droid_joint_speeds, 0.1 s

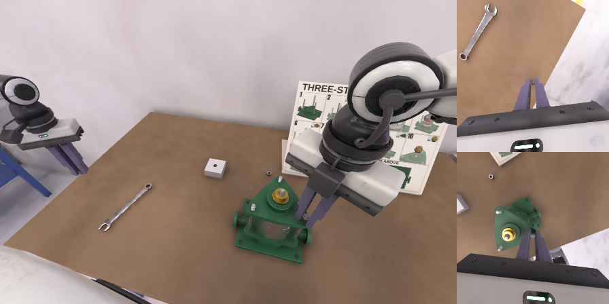R joints 120 22 -106 112 -65 76 109, 361 -50 153, 0 1 -100, -44 -90 0, 12. L joints 97 96 -99 89 89 -88 33, 336 603 55, 0 0 -100, -64 77 0, 12. Torso joints 355. Base. Head 21 43. Camera 148 29 480, 69 26 -68, 36 -93 0

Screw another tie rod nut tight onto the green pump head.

[0.20, -0.06, -0.21, 0.01, 0.14, -0.18, 1.76, 0.80, 0.00, 0.00, 0.00, 0.00, 0.00, 0.00, 0.01, 1.00, 0.000, 0.000, 0.000, 0.00, 0.00, 0.00]
